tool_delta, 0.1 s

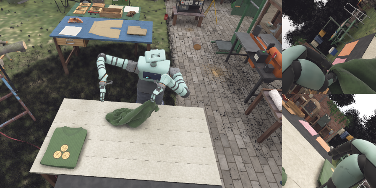R -283 1178 1038, 0 88 -47, 1 -47 -88, 81, tips 12 -8 104, 17 86 105, 3 87 106. L 136 1033 902, -24 89 -40, 46 46 76, 0, tips 15 -38 102, 18 -51 105, 2 -48 104. Base. Camera 1372, 3 73 68, 100 -4 0

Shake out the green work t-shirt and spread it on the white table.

R502498496496502499500t501499500i500502500m500501500 L506484462512501501500t504470479i498527486m502511495 B500500500
